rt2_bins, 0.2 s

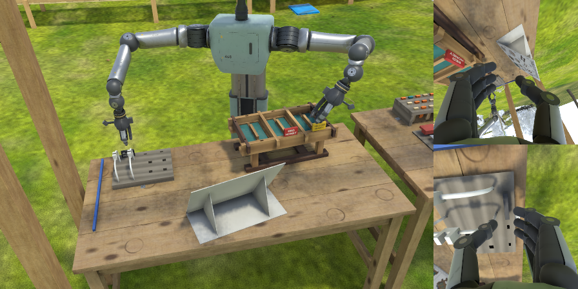R 443 -557 141, 1 0 -100, -91 -41 -1, 28, tips 0 -24 145, 23 22 146, 0 22 147, -23 22 147. L 451 412 383, 29 -50 -81, 95 8 29, 34, tips 0 27 145, 23 -25 147, 0 -25 147, -23 -25 147. Base. Camera 1858 384 1251, -77 -24 -59, -26 97 -6

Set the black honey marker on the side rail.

0 127 125 115 128 127 130 197 128 128 128 128 128 128 128 128 128 128 128 128 128 128 128 128 128 128 186 128 128 128 128 128 128 128 128 128 128 128 128 128 128 128
